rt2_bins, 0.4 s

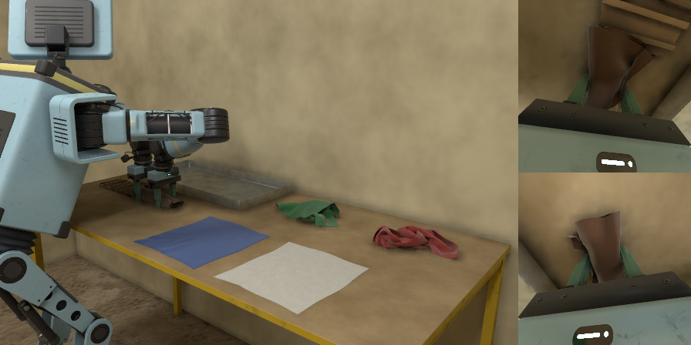R 389 -138 813, 0 -1 -100, -100 1 0, 51. L 389 -21 815, 1 -1 -100, 100 0 1, 50. Base. Camera -660 -1459 1366, 74 62 -26, 65 -76 1

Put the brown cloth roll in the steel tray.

0 127 128 129 128 128 128 155 128 128 128 128 127 128 156 128 128 128
